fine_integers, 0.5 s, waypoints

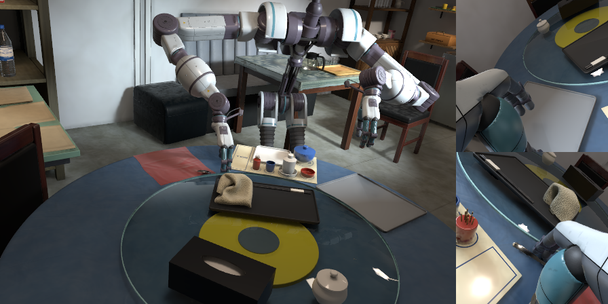R 507 -438 27, -3 0 -100, 100 1 -3, 119, tips 21 -14 152, 30 128 154, 6 130 155. L 622 99 206, 1 -1 -100, -98 20 -1, 77, tips 21 -9 153, 30 -106 155, 6 -106 155. Base. Camera 1977 -734 794, -88 19 -43, 16 98 9
50673,-43848,2661,-21964,-22128,286,11900,2122,-1390,15160,2959,12791,15415,560,13031,15464,62208,9899,20585,-19845,24330,-127,7692,2144,-899,15337,2973,-10625,15460,569,-10638,15474,0,0,0

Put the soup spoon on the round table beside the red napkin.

50672,-43848,2229,-21964,-22141,286,11900,2165,-1306,15179,2958,12976,15384,584,13066,15450,62208,9896,20582,-19845,24332,-128,7750,2160,-849,15335,2969,-10646,15460,572,-10658,15477,0,-2,-1
